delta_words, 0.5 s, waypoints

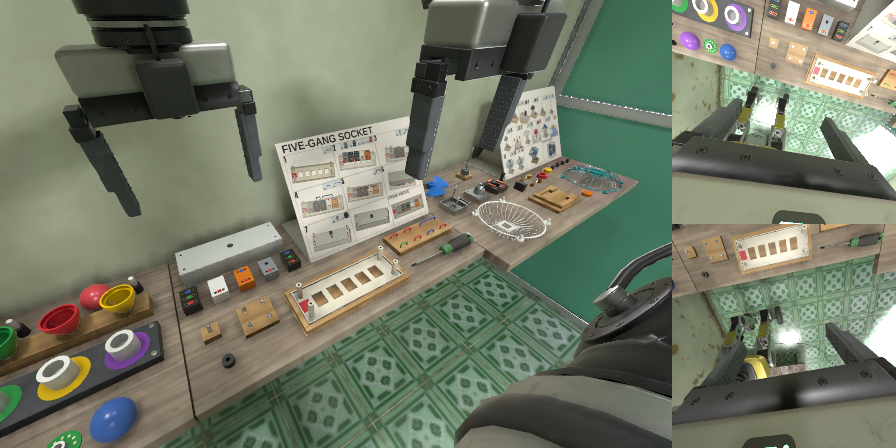R 127 112 271, 0 100 0, 83 0 56, 110. L -143 139 249, 0 100 0, 83 0 56, 110. Base. Head -34 38. Camera 1323, 0 61 79, 100 0 0

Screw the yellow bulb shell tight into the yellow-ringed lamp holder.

R up 1 near 1 tipaway 0 L right 0 tipaway 0 B614496466
